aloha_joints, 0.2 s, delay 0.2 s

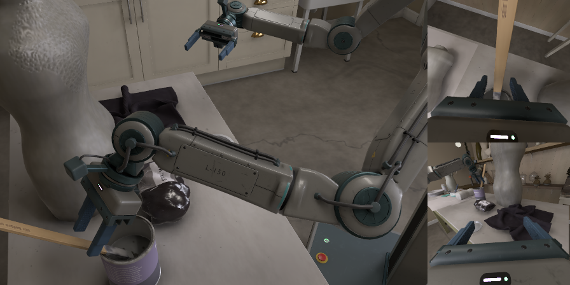R joints 36 -7 59 74 -82 96, 708 38 171, 9 98 -18, 100 -9 0, 110. L joints 23 50 77 20 -80 -131, 600 740 188, 29 51 -81, 87 -50 0, 50. Torso joints 916. Camera 247 1005 756, 30 -68 -67, -91 -41 1
[0.402, 0.878, 1.348, 0.347, -1.403, -2.289, 0.46, 0.629, -0.117, 1.027, 1.285, -1.438, 1.680, 1.00, 0.916]

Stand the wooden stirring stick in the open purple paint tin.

[0.344, 0.945, 1.548, 0.410, -1.543, -2.195, 0.46, 0.629, -0.117, 1.026, 1.285, -1.438, 1.680, 1.00, 0.916]
